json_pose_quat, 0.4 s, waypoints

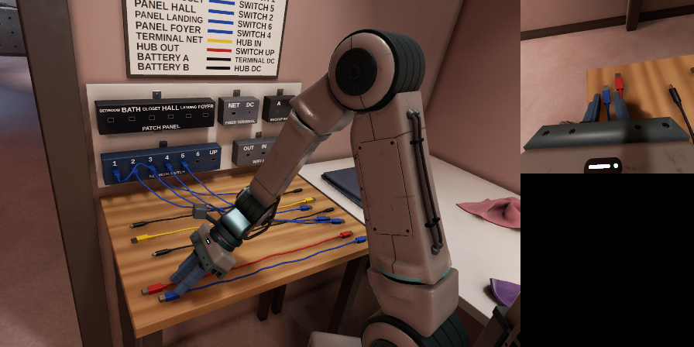R 448 -158 34, 60 37 -71, 52 -86 -1, 24. Base. Camera 300 335 555, 2 -89 -45, -99 -8 11
{"arm": {"position": [0.448, -0.158, 0.034], "rotation": [0.106, -0.892, -0.245, -0.366], "gripper": 0.024}, "base": [0.000, 0.000, 0.000]}

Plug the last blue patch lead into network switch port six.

{"arm": {"position": [0.453, -0.154, 0.030], "rotation": [0.110, -0.887, -0.257, -0.367]}, "base": [0.000, 0.000, -0.001]}
